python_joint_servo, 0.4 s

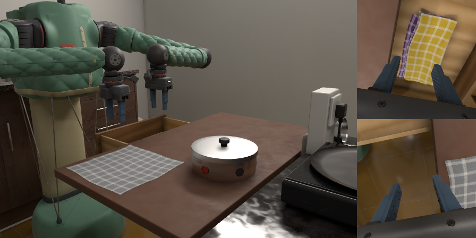R joints 78 49 -86 118 81 -89 -23, 671 -172 871, 0 0 -100, 100 4 0, 50. L joints 73 36 -79 116 77 -96 -10, 661 57 872, -1 1 -100, -100 -5 1, 50. Torso joints 621. Base. Camera 1535 -810 1146, -64 72 -26, 75 66 -2
right.servo_j([1.366, 0.851, -1.496, 2.059, 1.407, -1.558, -0.410])
right.gripper.move(0.050)
left.servo_j([1.270, 0.636, -1.385, 2.022, 1.350, -1.681, -0.170])
left.gripper.move(0.050)
torso.move(0.621)
base.move(0.000, 0.000, 0.000)

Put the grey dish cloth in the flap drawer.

right.servo_j([1.367, 0.908, -1.478, 1.946, 1.424, -1.546, -0.572])
left.servo_j([1.301, 0.497, -1.399, 1.850, 1.344, -1.668, -0.209])
torso.move(0.620)
